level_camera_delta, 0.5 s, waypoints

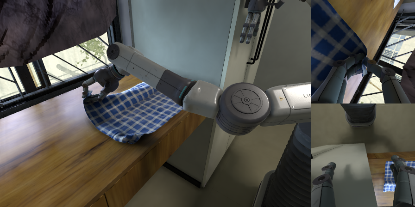R 387 162 775, 0 100 0, -62 0 -78, 126, tips 0 -75 146, 12 74 147, -12 74 147. L -272 337 605, -79 61 3, -61 -79 -10, 0, tips 0 7 147, 12 -5 147, -12 -5 148. Camera 1250, -1 53 85, 100 2 0

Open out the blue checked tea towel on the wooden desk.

R500500500500500500500 L485532503502500508501t500491497i500507497m500508496
